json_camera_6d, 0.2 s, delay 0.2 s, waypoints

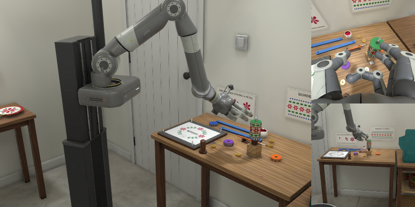R 428 61 1736, 76 48 43, 33 29 -90, 73, tips 0 -50 176, 30 55 178, 0 47 178, -30 -25 119. Base. Camera 853, -3 -94 -33
{"arm": {"position": [0.428, 0.061, 1.736], "rotation": [0.557, -0.828, -0.063, 0.327, 0.289, -0.900], "gripper": 0.073, "thumb": [0.000, -0.050, 0.176], "index": [0.030, 0.055, 0.178], "middle": [0.000, 0.047, 0.178], "ring": [-0.030, -0.025, 0.119]}, "base": [0.000, 0.000, 0.000]}

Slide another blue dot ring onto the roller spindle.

{"arm": {"position": [0.387, 0.052, 1.823], "rotation": [0.516, -0.851, 0.101, 0.554, 0.242, -0.797], "gripper": 0.073, "thumb": [0.000, -0.049, 0.175], "index": [0.030, 0.055, 0.178], "middle": [0.000, 0.047, 0.178], "ring": [-0.030, -0.025, 0.119]}, "base": [0.000, 0.000, 0.000]}
